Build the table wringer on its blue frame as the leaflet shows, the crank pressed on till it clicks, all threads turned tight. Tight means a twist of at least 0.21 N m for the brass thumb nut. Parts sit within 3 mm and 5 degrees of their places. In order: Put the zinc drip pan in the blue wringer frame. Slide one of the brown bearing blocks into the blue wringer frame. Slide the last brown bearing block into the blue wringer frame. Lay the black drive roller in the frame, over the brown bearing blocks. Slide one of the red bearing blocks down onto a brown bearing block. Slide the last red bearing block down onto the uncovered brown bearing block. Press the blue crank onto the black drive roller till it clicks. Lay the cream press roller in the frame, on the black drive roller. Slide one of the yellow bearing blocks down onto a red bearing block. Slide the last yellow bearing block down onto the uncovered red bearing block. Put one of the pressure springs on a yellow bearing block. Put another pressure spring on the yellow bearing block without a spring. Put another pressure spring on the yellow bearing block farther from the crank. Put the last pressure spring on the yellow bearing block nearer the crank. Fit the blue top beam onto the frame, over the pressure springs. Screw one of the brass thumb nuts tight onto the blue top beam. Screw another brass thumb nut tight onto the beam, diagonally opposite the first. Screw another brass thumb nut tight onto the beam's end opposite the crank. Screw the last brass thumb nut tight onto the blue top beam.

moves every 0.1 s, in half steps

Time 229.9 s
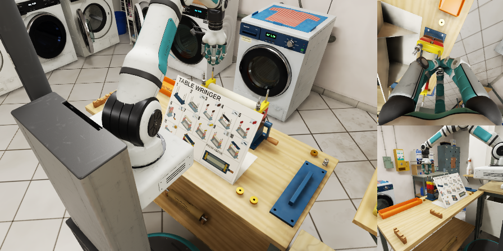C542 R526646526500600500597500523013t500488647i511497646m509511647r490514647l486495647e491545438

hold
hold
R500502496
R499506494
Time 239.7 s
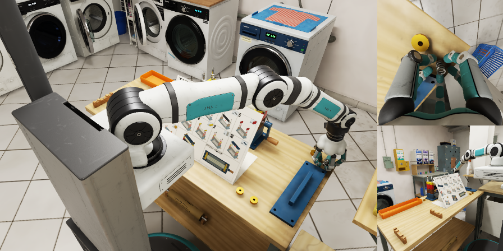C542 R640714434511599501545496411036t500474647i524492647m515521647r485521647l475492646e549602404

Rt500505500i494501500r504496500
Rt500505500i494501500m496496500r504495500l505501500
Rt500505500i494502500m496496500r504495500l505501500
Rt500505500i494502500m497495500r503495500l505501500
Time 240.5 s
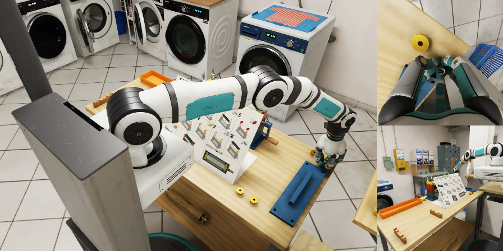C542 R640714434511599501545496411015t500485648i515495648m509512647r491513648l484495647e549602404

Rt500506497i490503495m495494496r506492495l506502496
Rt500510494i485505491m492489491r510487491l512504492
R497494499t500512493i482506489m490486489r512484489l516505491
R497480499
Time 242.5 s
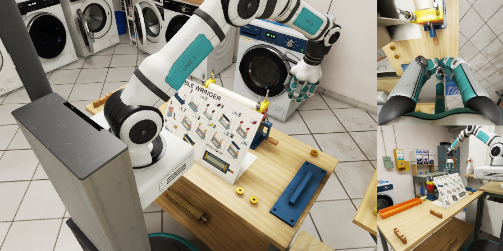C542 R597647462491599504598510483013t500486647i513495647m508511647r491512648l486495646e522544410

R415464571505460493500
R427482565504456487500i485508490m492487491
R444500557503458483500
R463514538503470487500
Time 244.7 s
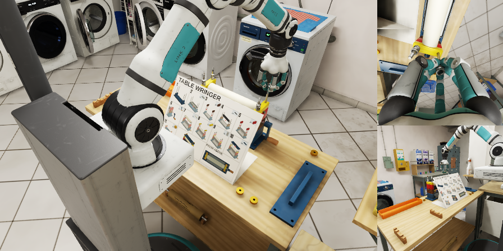C542 R579651479501600506598498522013t500486647i513496647m508511647r491512648l486495646e511539416

hold
hold
R499516498
R501536497
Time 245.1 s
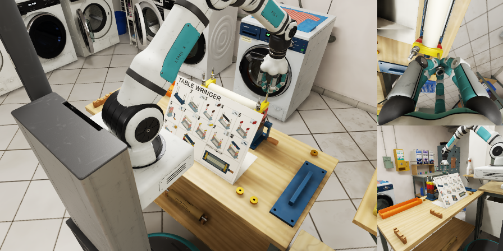C542 R579653479501600506598498522013t500486647i513496647m508511647r491512648l486495646e512539416

R501552497
R499554498
R499542498
R499526498
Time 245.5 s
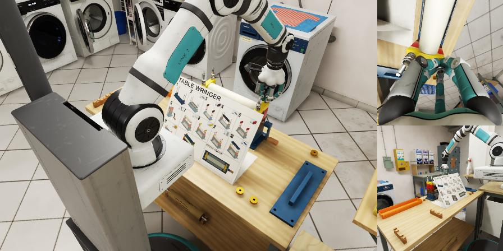C542 R579663479501600506598498522013t500486647i513496647m508511647r491512648l486495646e515544419

R500510496
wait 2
R499500498
Rt499508495i489507493m494490493r509488492l511503493
Rt500503499i496502498m498496498r503496498l504501498
Rt500499500i501500500m500501500r500501500l499500500
hold
Rm500501500r500501500
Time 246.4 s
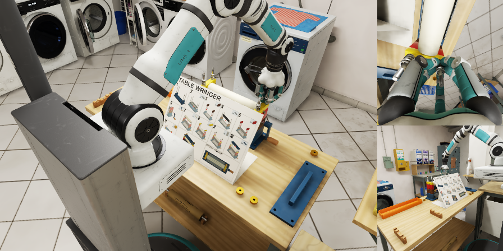C542 R579665479501600506598498522016t500484647i514495648m509513647r490514648l484495647e515544419

Rt500499500i501500500m501500500r499500500l499500500
Rt500497500i503499500m502502500r498502500l497499500
Rt500493499i508497499m505505499r496505498l493497499
Rt500491500i510497499m506508500r495507499l491497500
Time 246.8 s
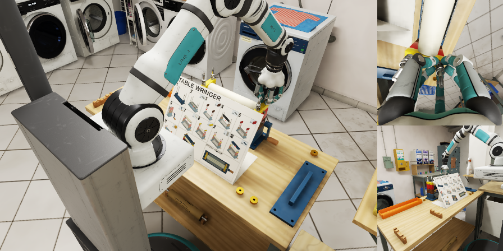C542 R579665479501600506598498522024t500480646i519494647m511516646r488517647l480494646e515545419

Rt500489500i511497499m507509500r494508499l489496500
Rt500489500i511497500m507509500r494509500l489496501
Rt500492500i508497500m505507500r495507500
hold
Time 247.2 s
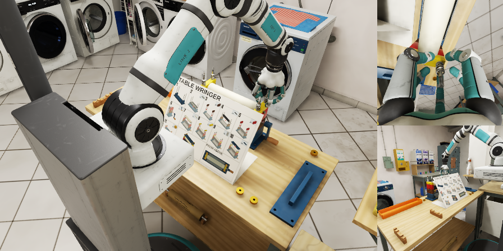C542 R579665479501600506598498522046t500468647i529490646m518525646r482525647l469490647e515544419

Rl499500500
Ri501500500
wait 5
R499494498
R499480498
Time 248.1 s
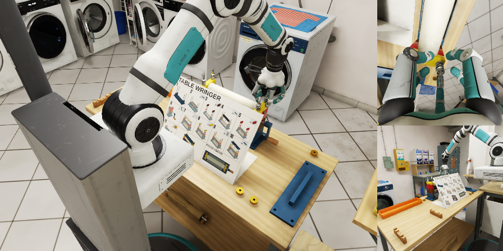C542 R579665479501600506598498522051t500467647i531490646m519527647r480527647l468490647e515544419

R499462498
R500442496
R500426496
R500424491500504500500
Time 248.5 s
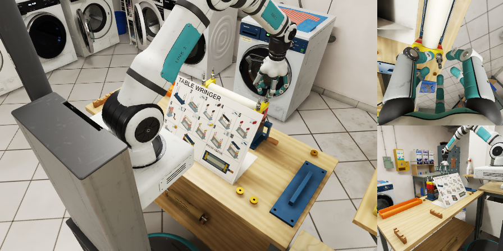C542 R579654479501600506598497522051t500467647i531490646m519527647r480527647l468490647e512540416

R503432483499508503500
R510450462498518505500
R516472438499528507500
R523502417497534508500
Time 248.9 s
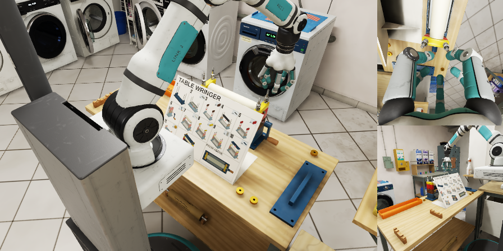C542 R582643469498600506600501506051t500467647i531490646m519527647r480527647l468490647e510535411

R530526407495536507500
R532550403494534505500
R534564403492530502500
R533572405492526502500
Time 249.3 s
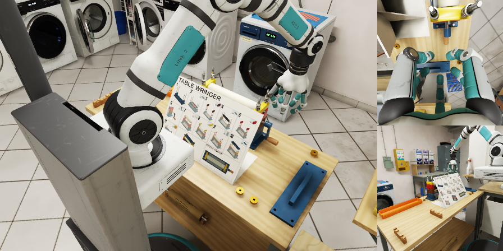C542 R588653451496600502598505483051t500467647i531490646m519527647r480527647l468490647e516536405

R534578411492524502500
R533582414493524499500
R533582414492524497500
R530582413494524496500
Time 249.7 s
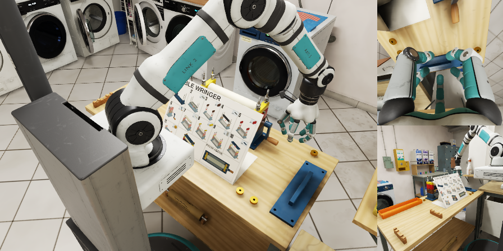C542 R596671432495600497594504465051t500467647i531490646m519527647r480527647l468490647e526544402

R529582414496524497500
R525580416498526496500
R522576418499528494500
R515566428501526493500
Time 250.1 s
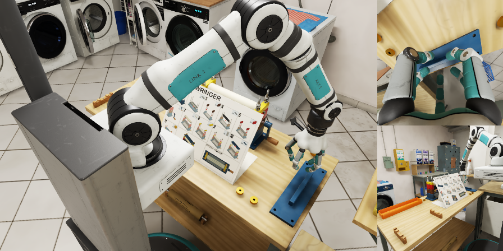C542 R602689413497600497585501447051t500467647i531490646m519527647r480527647l468490647e535553396

R508552440504524494500
R501536457504520496500
R498522470503514496500
R499508485501508497500
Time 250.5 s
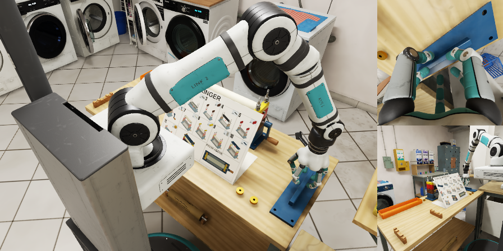C542 R603698403500600500575500434051t500467647i531490646m519527647r480527647l468490647e539557390

hold
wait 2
R497498499
R496498500
hold
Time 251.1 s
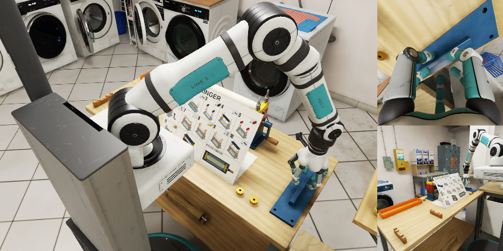C542 R603698403500600500575500434051t500467647i531490646m519527647r480527647l468490647e539557390

R496498502
hold
hold
hold
Rt500515500i513496501m502503500r498503500l487496501
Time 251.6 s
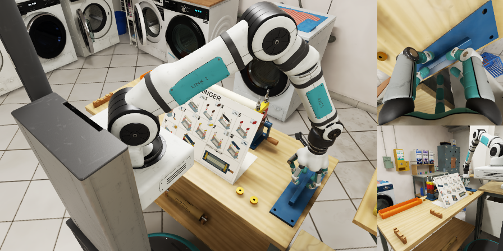C542 R603698403500600500575500434051t500467647i531490646m519527647r480527647l468490647e539557390

Ri515495502l485495502
Ri515495502l485495502
Ri515495500l486495500
Ri514496499l487496499
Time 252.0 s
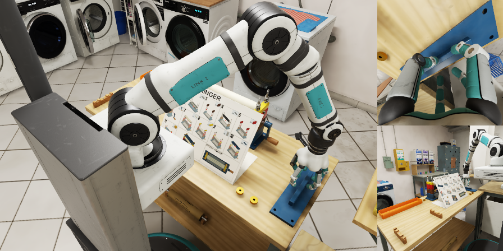C542 R603698403500600500575500434045t500481647i548484648m521529647r478530647l452484649e539557390

Ri513496498l488496498
Ri510497499l490497499
Rl494498499
hold
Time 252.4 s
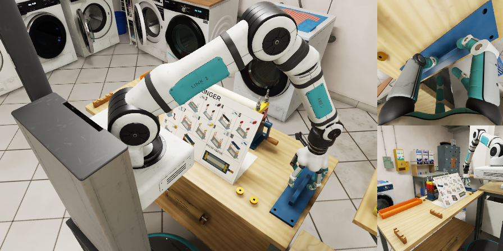C542 R603698403500600500575500434045t500482647i561480647m521530647r478530647l439480647e539557390

hold
R496512497502500499500
R496528497
R498542496
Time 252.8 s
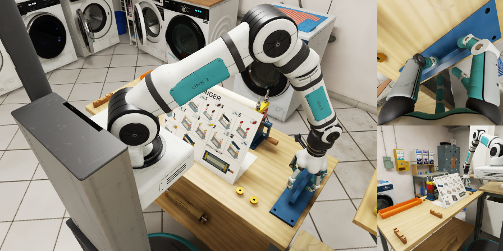C542 R603700403500600500575500434045t500482647i562480647m521530647r478530647l438480647e540559390

R499546498
R497540499
R497528499
R497514499
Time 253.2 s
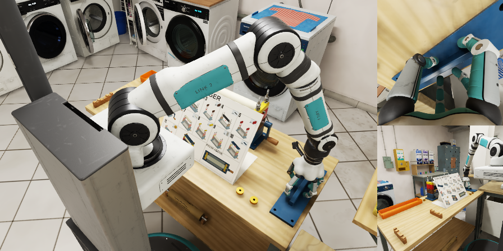C542 R603710402500600500575500434045t500482647i562480647m521530647r478530647l438480647e544565391

hold
hold
hold
Rt500516497m495493502r505493502
Rm493491500r506492501
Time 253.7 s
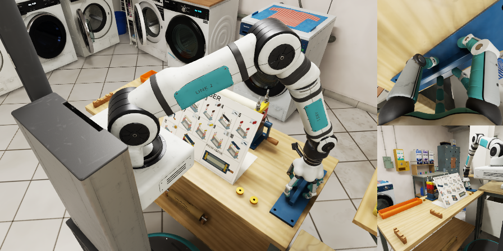C542 R603711402500600500575500434045t500482647i562480647m521529647r478530647l438480647e544565391

Rm493490498r507490498
Rt500507497m491488496r509487496
Rt500509495m491487494r509487494
Rt500511493m491486493r510486493
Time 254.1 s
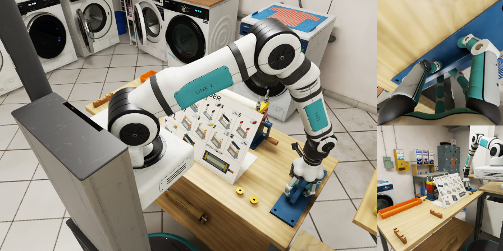C542 R603711402500600500575500434023t500494646i562480647m515522647r485522647l438480647e544565391

Rt500513491m491485492r509486492
Rt500515490m492486492
Rt500516488m493486492r507486493
Rt500518487
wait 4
R500496500
hold
hold
hold
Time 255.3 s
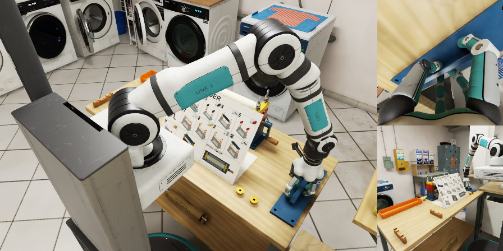C542 R603711403500600500575500434020t500494645i562480647m513520646r487520647l438480647e544565391

R500482500
R499464498
R497446499
R496428502
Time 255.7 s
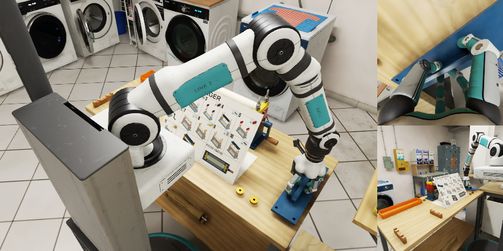C542 R603705402500600500575500434021t500494645i562480647m513520647r487521647l438480647e542561390

R496410504500496500500
R494398510500492500500
R489388519500486500500
R483380529500478500500
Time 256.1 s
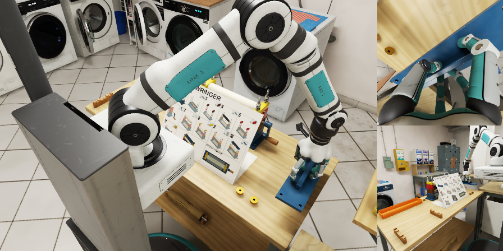C542 R602688404500600501578500437021t500494645i562480647m513520647r487521647l438480647e533548390

R479380538500470500500
R472384547498464501500
R466390557498458501500
R460398567500454500500
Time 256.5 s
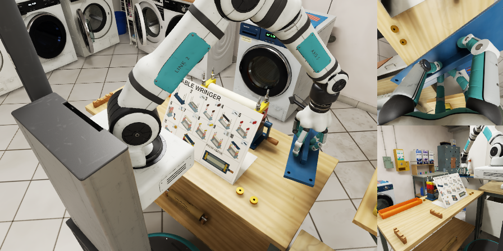C542 R596660415500600500592500462021t500494645i562480647m513521647r487521647l438480647e519534392

R455408576500452500500
R450420583500450500500
R444432588501448502500
R439440593501446502500
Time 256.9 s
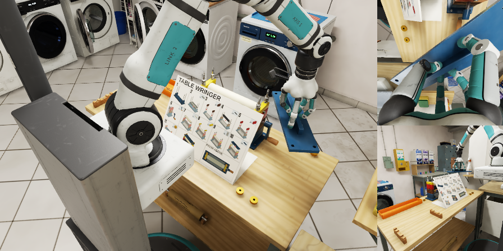C542 R586643433500600500600500499021t500494645i562480647m513520647r487521647l438480647e507527395

R438448596500444500500
R437454598500444500500
R436460599501446502500
R434466600501448502500
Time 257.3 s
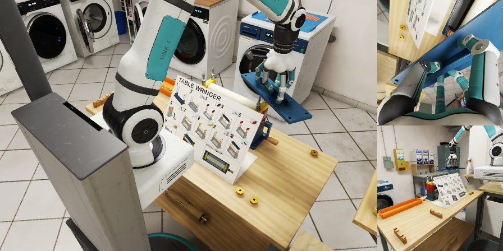C542 R574635452500600499594500535021t500494645i562480647m513520647r487521647l438480647e499525401

R434472600502450499500
R436478599502454499500
R439488593501462502500
R444500586501470502500
